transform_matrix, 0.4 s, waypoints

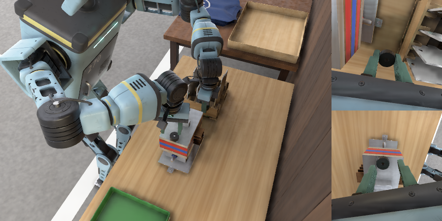R 495 -199 228, -1 -1 -100, -96 -29 1, 46. L 552 31 130, 0 -1 -100, 0 100 -1, 30. Base. Camera 714 -720 1005, -27 59 -77, 92 39 -2
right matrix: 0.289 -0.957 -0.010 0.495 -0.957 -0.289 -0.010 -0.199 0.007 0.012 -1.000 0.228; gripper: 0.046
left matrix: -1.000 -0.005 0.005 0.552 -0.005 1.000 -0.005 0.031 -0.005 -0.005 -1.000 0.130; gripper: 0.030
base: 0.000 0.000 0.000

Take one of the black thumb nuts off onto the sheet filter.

right matrix: -0.261 -0.965 -0.007 0.503 -0.965 0.261 -0.006 -0.190 0.008 0.005 -1.000 0.224
left matrix: -1.000 0.013 0.006 0.552 0.013 1.000 -0.004 0.032 -0.006 -0.004 -1.000 0.030; gripper: 0.023
